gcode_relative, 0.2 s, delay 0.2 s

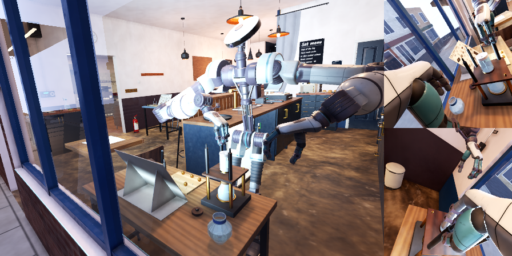R 436 85 1020, 2 5 -100, 35 94 5, 6, tips 22 45 152, 33 71 154, 8 71 154. L 562 431 1051, 13 -23 -96, -47 84 -26, 68, tips 21 -14 153, 34 -102 155, 9 -102 154. Base. Camera 1310 658 1338, -73 -65 -22, -65 76 -6

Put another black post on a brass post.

T1 G91 G1 X0.0 Y0.0 Z-2.6 A0.0 B0.0 C0.0 S0.0
T1 M100 (thumb) -1.3 -6.7 2.4
T1 M100 (index) 0.9 3.1 1.0
T1 M100 (middle) 0.4 3.0 1.6
T2 G91 G1 X0.0 Y0.0 Z0.0 A0.0 B0.0 C0.0 S67.9
